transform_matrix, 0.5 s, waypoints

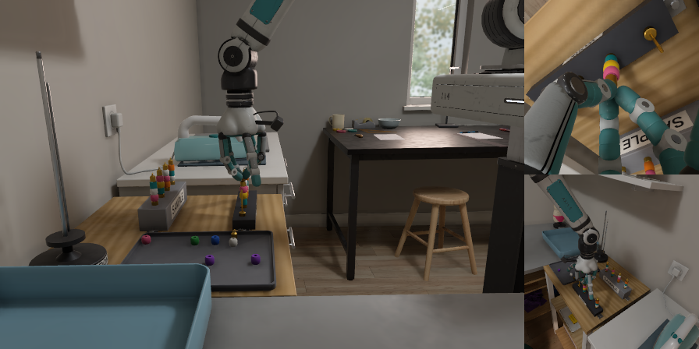R 553 -191 101, 0 0 -100, 99 -15 0, 0, tips 0 -6 144, 107 -34 134, 7 7 146, -6 5 147, -106 -34 135. Base. Camera 632 669 313, -14 -96 -24, -99 15 -2
matrix: 0.153 0.988 -0.002 0.553 0.988 -0.153 0.000 -0.191 0.000 -0.002 -1.000 0.101; gripper: 0.000; thumb: 0.000 -0.006 0.144; index: 0.107 -0.034 0.134; middle: 0.007 0.007 0.146; ring: -0.006 0.005 0.147; little: -0.106 -0.034 0.135
base: 0.000 0.000 0.000

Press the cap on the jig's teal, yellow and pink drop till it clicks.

matrix: 0.153 0.988 -0.002 0.553 0.988 -0.153 0.001 -0.191 0.000 -0.002 -1.000 0.103; gripper: 0.017; thumb: 0.000 -0.015 0.146; index: 0.112 -0.036 0.130; middle: 0.009 0.012 0.146; ring: -0.009 0.013 0.146; little: -0.113 -0.037 0.129
